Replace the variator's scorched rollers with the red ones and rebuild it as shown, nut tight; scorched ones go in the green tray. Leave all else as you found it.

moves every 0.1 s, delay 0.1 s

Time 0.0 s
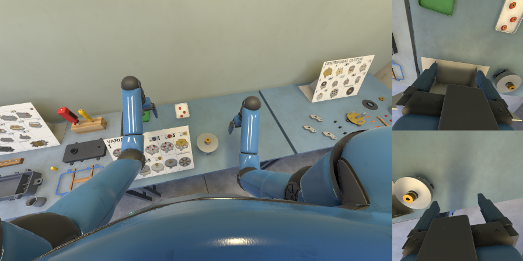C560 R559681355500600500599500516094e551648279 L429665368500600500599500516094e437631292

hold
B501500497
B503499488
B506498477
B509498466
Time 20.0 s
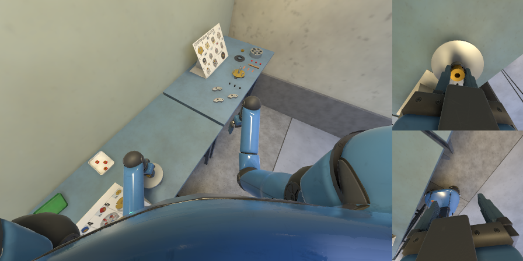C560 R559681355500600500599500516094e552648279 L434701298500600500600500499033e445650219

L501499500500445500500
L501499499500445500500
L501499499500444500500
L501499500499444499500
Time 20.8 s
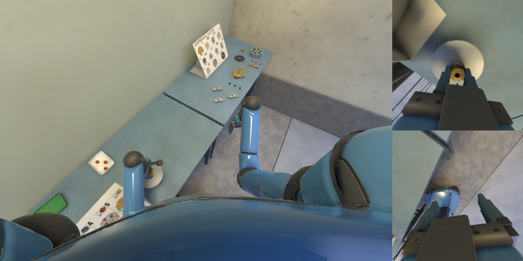C560 R559681355500600500599500516094e552648279 L434700298500600500478500598033e445650219

L501499500500444500500
L501499500500444500500
L501499500500445500500
L501499500500448500511
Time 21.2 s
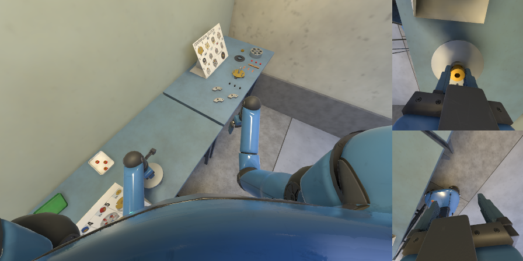C560 R559681355500600500599500516094e552648279 L434700298500600500418500557033e445650219

L501499500500468499500
L501499500500489499500
hold
hold
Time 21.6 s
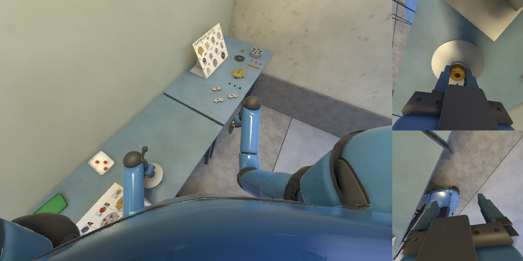C560 R559681355500600500599500516094e552648279 L434700298500600500402500521043e445650219

hold
L499500500500504500500
L499500500500524500500
L500500500500545500500
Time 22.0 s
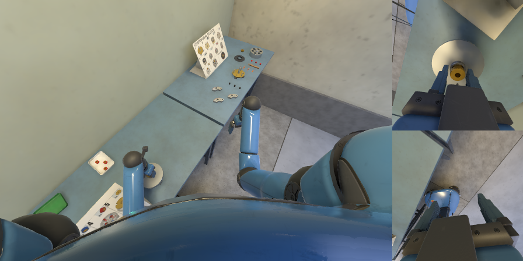C560 R559681355500600500599500516094e551648279 L434700298501600500407500536044e445650219

L500500500500553500500
L500500500500555500500
L500500500500556500500
L500500499500556500500
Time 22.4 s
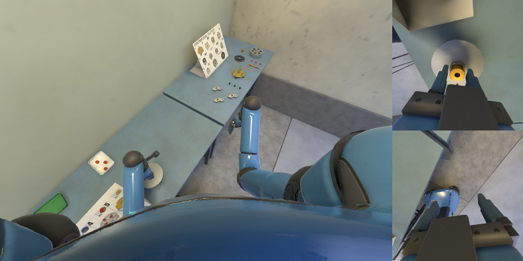C560 R559681355500600500599500516094e551648279 L434700298501600500464500593044e444650219

L500500499500555500500
L500500500500555500500
L500499500500556500500
L500499500501556500500
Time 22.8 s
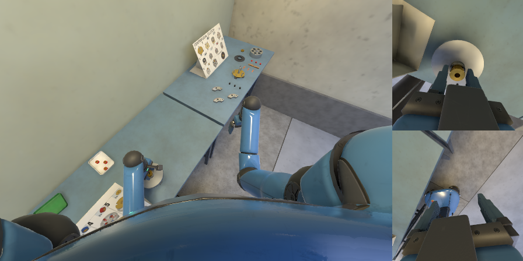C560 R559681355500600500599500516094e551648279 L434700298500600500537500593044e444650219

L500500500501555500500
L500500500500555500500
L500500500500556500500
L500500500500555500500
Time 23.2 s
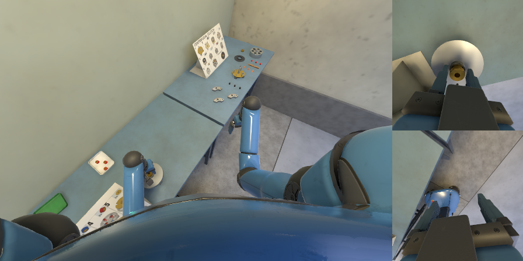C560 R559681355500600500599500516094e551648279 L434700298500600500594500534044e444650219

L500500500500555500500
L500499500500552500476
L500499499500532500500
L500500500500511500500
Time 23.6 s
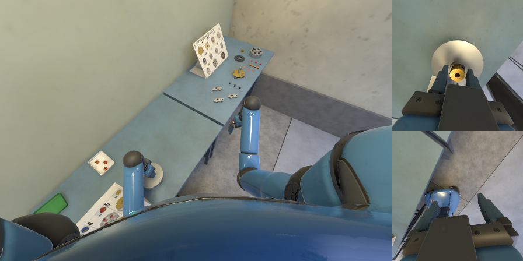C560 R559681355500600500599500516094e551648279 L434700298501600500591499458044e445650219

hold
hold
hold
hold
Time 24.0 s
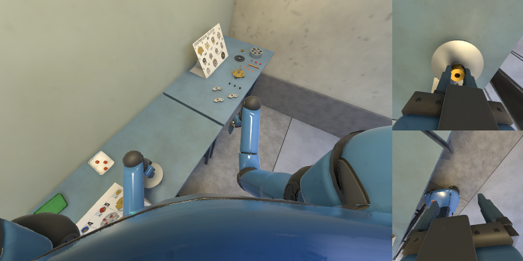C560 R559681355500600500599500516094e551648279 L434700298501600500589499455031e445650219

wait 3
L500499499500476500500
L500499499500453500500
L500499499500445500500
L500499499500444500500
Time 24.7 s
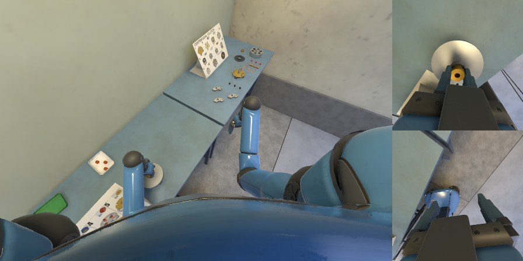C560 R559681354500600500599500516094e552648279 L434700298501600500600499499031e445650219

L501499499500444500500
L501499499499445500500
L501499499499445500500
L501499500499444500500
